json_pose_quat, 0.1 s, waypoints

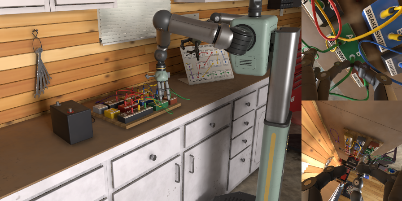R 533 -255 291, 38 66 -64, -89 9 -44, 20, tips 0 -20 128, 23 102 129, 0 18 130, -23 98 133. L 523 115 96, -3 5 -100, 67 -74 -5, 5, tips 0 13 144, 23 -80 145, 0 -10 146, -23 -78 145. Base. Camera -264 1610 658, 47 -82 -33, -87 -49 -2
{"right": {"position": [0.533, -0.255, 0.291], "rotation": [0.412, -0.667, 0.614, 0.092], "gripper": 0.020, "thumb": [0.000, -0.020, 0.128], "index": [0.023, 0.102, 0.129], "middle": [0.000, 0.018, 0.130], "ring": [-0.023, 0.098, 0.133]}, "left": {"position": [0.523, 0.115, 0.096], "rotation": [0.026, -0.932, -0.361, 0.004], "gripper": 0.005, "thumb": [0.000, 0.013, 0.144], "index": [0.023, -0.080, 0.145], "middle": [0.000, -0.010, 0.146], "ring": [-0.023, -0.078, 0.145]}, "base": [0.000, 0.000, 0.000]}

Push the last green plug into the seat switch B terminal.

{"right": {"position": [0.534, -0.255, 0.290], "gripper": 0.021, "thumb": [0.000, -0.021, 0.128], "index": [0.023, 0.103, 0.130], "middle": [0.000, 0.018, 0.129], "ring": [-0.023, 0.102, 0.130]}, "left": {"position": [0.523, 0.114, 0.088], "rotation": [0.027, -0.933, -0.358, 0.011], "gripper": 0.000, "thumb": [0.000, -0.011, 0.131], "index": [0.023, -0.079, 0.145], "middle": [0.000, 0.024, 0.124], "ring": [-0.023, -0.077, 0.146]}}
